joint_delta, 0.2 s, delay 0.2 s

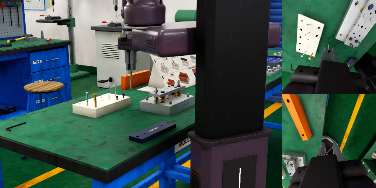R joints 45 34 35 91 1 20 -7, 329 -453 179, 1 0 -100, -63 -78 -1, 26. L joints -15 32 34 97 -2 17 -33, 408 99 184, 1 1 -100, -76 -65 -1, 10. Torso joints 903. Base. Camera -1123 713 487, 89 -38 -25, -40 -92 -2

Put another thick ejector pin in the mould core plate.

L351491491499518521630490 B500500500
